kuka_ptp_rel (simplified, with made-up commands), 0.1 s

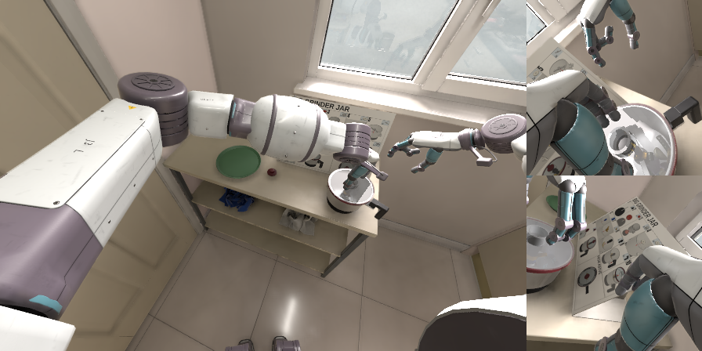R joints 24 82 -26 90 122 -45 -61, 598 -571 980, 13 11 -99, 71 68 17, 50, tips 21 10 153, 21 106 154, 9 55 93. L joints 95 0 -104 95 49 -52 59, 536 -361 975, 2 -2 -100, -60 80 -3, 63, tips 22 -13 154, 33 -96 155, 9 -96 154. Torso joints 549. Base. Camera 130 -6 1523, 63 -5 -78, -7 -100 0

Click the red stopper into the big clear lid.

R: PTP_REL {A1 0.28, A2 -0.28, A3 -0.14, A4 -0.13, A5 -0.44, A6 -0.20, A7 0.27}
L: PTP_REL {A1 0.29, A2 2.40, A3 -0.03, A4 0.80, A5 0.83, A6 0.88, A7 -1.38}
L: GRIP(57.8)
L: SET_thumb({thumb_x -0.5, thumb_y -1.8, thumb_z 0.0})
